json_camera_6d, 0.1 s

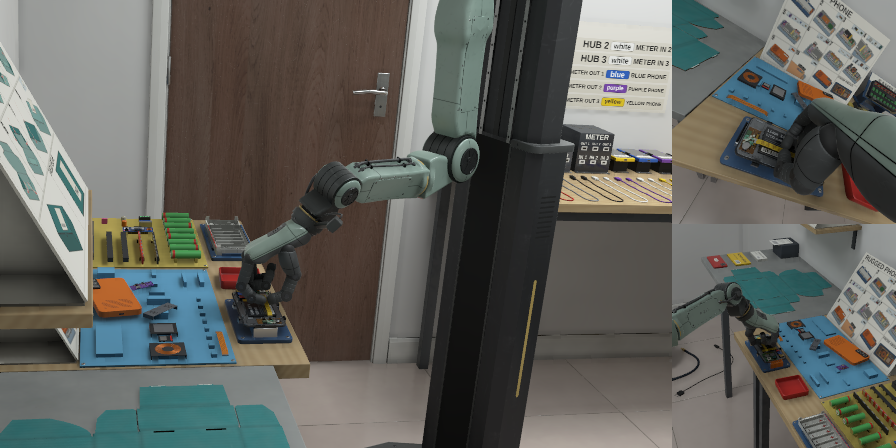R -131 152 1781, -6 98 18, -99 -4 -11, 0, tips 22 46 128, 25 65 130, 8 52 85, -14 49 76. Camera 705, 9 -95 -29
{"arm": {"position": [-0.131, 0.152, 1.781], "rotation": [0.103, 0.182, -0.978, -0.993, -0.039, -0.112], "gripper": 0.000, "thumb": [0.022, 0.046, 0.128], "index": [0.025, 0.065, 0.130], "middle": [0.008, 0.052, 0.085], "ring": [-0.014, 0.049, 0.076]}}

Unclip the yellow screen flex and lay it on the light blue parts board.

{"arm": {"position": [-0.131, 0.147, 1.779], "rotation": [0.103, 0.182, -0.978, -0.993, -0.038, -0.112], "gripper": 0.000, "thumb": [0.022, 0.046, 0.128], "index": [0.025, 0.065, 0.130], "middle": [0.008, 0.052, 0.085], "ring": [-0.014, 0.049, 0.075]}}
